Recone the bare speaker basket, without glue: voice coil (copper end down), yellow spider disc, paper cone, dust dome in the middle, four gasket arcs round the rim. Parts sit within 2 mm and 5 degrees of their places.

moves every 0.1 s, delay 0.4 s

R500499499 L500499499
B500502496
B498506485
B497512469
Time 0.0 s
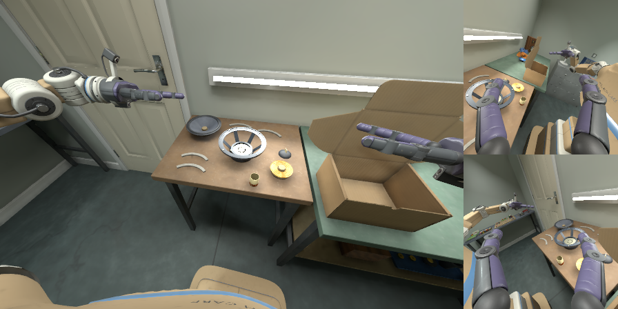C545 R560543302420507559558535574126t500426646i500574647e633573221 L462543339600507495499459409126t500575646i500426647e371531283 E512545

B496517454
B495522442
L499499499 B494526433
B494528428
B494530424
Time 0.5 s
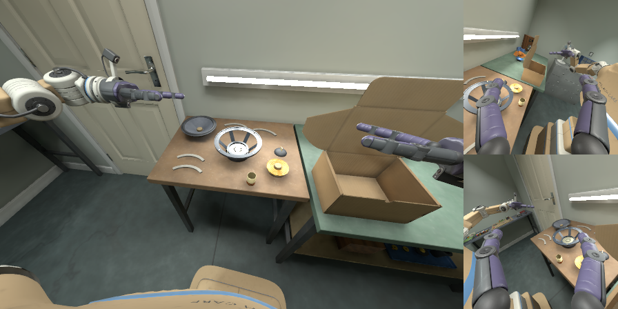C545 R560543302420507559558536574126t500426646i500574647e634572223 L462543339600507495499459409126t500575646i500426647e370531281 E512545

B494528428
B494526433
B495522442
R501499498 B496518453
B497513468
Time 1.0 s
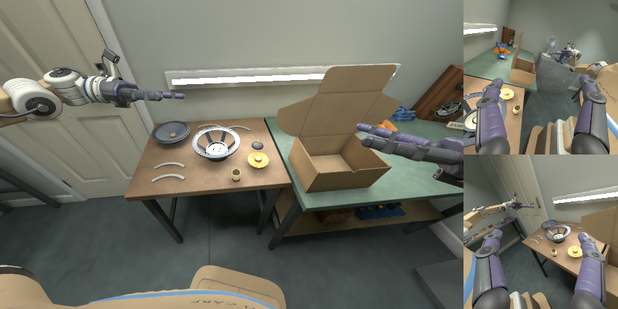C545 R560543302420507559558535574126t500426646i500574647e635573225 L462543340600507495499459409126t500575646i500426647e371531280 E512545

B498507484
L501498498
hold
hold
hold
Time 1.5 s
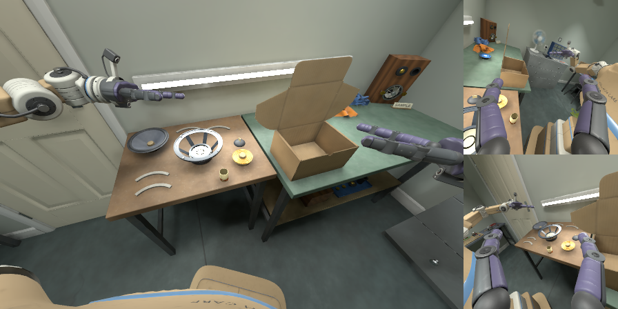C545 R560543302420507559558535574126t500426646i500574647e634573222 L462543340600507495498458409126t500575646i500426647e371531282 E512545

hold
L503500498499498506500t500492500i500509500
L508503498498496514500t500488500i500512500
L514511498498494524500t500489500i500511500
L519522498498491533500t500491500i500511500e513466506
L522531497498488538500t500493500i500511500e521463512
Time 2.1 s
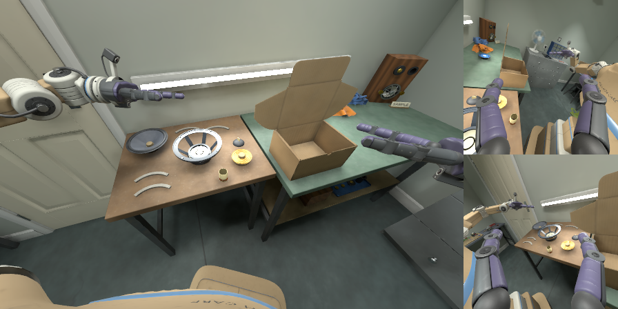C545 R560543302420507559558535574126t500426646i500574647e633573221 L462543339600507495499459409126t500575646i500426647e371531283 E512545

L523538497499486540500i500511500e532459519
L524544498499484535500t500495500i500511500e542461524
L527550498499483530500t500494500i500511500
L527554498498483521500t500493500i500510500
L527554499498484513500t500492500i500504500
